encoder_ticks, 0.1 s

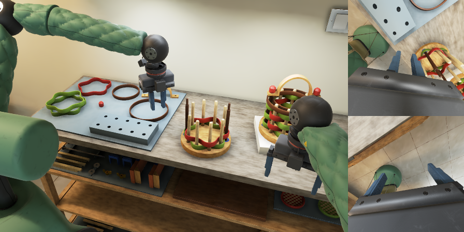R joints 116 83 -87 123 -71 112 -136, 524 -486 138, 0 0 -100, 0 -100 0, 110. L joints 137 28 -113 112 129 -78 127, 609 -2 169, 0 0 -100, 82 -57 0, 28. Torso joints 353. Camera -93 -517 718, 69 44 -57, 53 -85 -1
3372,2989,1058,3445,1243,3324,499,110,3607,2361,766,3319,3515,1156,3491,28,353

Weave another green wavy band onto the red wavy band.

3371,2990,1057,3445,1242,3323,498,110,3602,2436,761,3366,3485,1138,3394,28,355
